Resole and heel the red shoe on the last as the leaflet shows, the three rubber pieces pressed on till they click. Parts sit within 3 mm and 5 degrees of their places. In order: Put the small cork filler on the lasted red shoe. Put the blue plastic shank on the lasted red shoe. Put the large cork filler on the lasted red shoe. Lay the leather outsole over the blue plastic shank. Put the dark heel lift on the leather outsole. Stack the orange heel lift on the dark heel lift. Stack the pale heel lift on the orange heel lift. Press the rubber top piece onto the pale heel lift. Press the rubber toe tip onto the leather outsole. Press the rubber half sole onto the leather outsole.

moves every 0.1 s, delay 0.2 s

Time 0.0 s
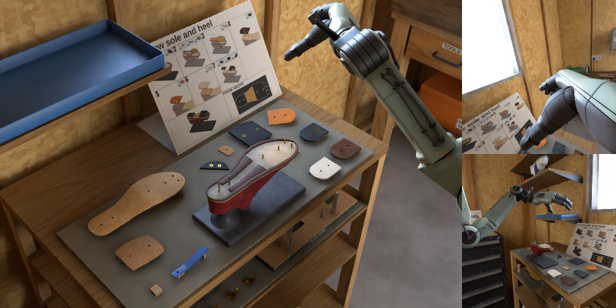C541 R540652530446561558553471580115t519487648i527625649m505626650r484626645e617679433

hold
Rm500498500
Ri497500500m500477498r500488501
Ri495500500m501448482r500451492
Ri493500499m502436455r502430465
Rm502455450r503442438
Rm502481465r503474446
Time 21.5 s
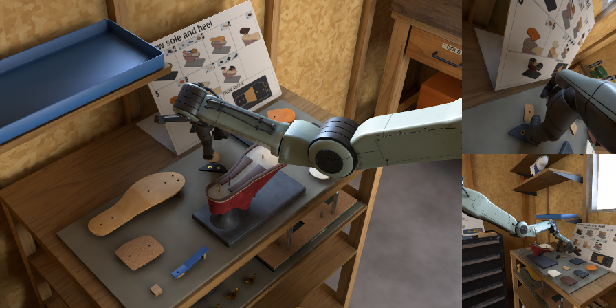C541 R489740537517599496523500597029t522522629i522590630m508552589r486548580e552682467

R498499494500505499500
R497499494500505500500
R498500495500504500500
R499499497500503500500
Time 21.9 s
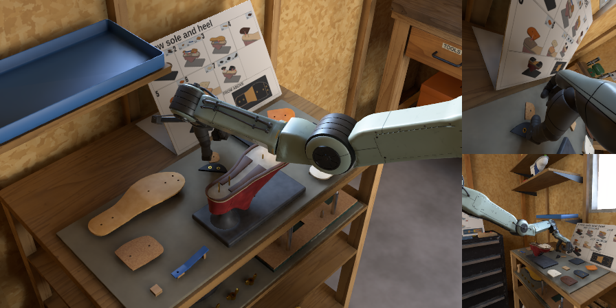C541 R488740535517598495527500596029t522522629i522590630m508552589r486548580e551679467

hold
hold
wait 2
R499506500
R499512499
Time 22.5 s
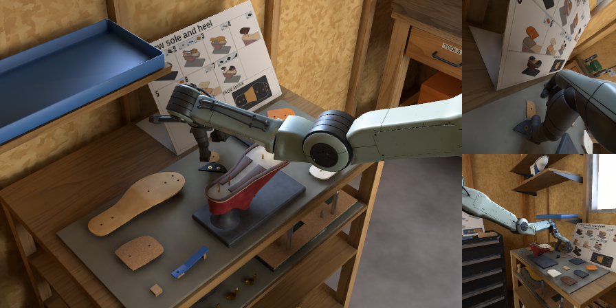C541 R488740534517598495531500595029t522522629i522590630m508552589r486548580e549677467

R500515499
R500515500500499501500
R500513500
R500510500
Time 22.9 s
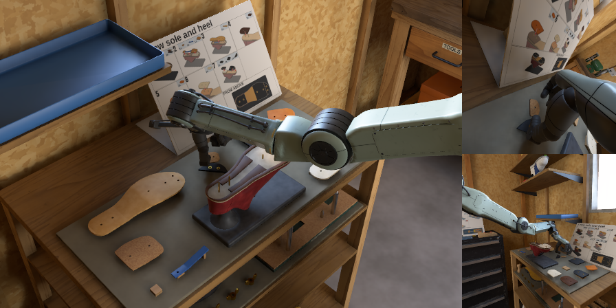C541 R488745534517598495530500595029t522522629i522590630m508552589r486548580e549676467

R500505500
hold
hold
Rt501500502
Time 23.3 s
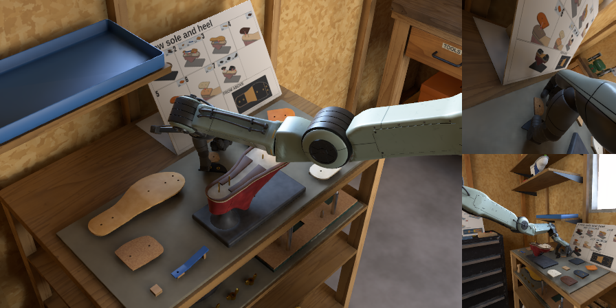C541 R488748534516599495530500596029t521523628i522590630m508552589r486548580e548675468

R501505500t501503501i500497500
Rt501505501i500495500
hold
Rt501504501i500495500
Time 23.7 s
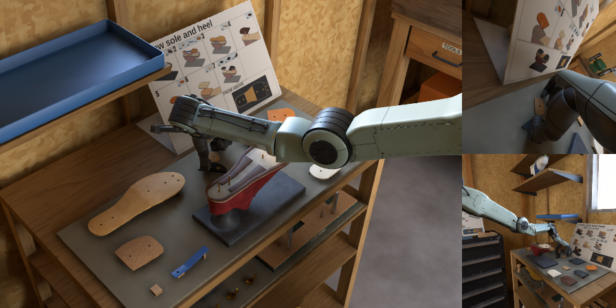C541 R487748534515599494530501596028t521524628i522589630m508552589r486548580e549676468

Ri501495500
Rt502504501i501495500
Ri501495500
Rt501504501i500501500
